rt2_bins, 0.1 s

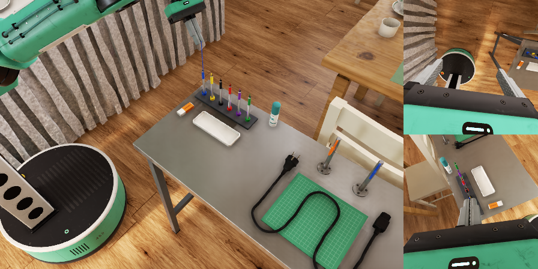R 560 -483 233, -17 -65 -74, -97 26 0, 1. L 582 -115 391, 0 0 -100, 0 -100 0, 110. Camera -11 -1045 821, 42 43 -80, 66 -75 -5

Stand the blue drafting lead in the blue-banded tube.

0 128 128 122 128 128 128 255 128 128 128 128 128 128 0
